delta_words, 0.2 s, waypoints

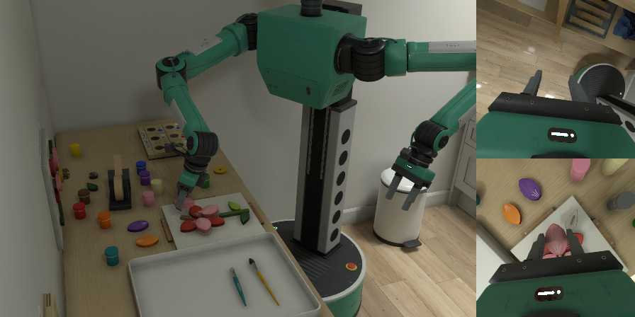R -165 851 1326, -33 94 7, 20 0 98, 45. L 467 813 1267, -37 91 -20, -48 0 88, 56. Base. Camera 936, 0 47 88, 100 -1 0

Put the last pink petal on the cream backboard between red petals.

R right 3 down 25 near 2 tipaway 0 close 10 L away 1 tipaway 0 B500500500
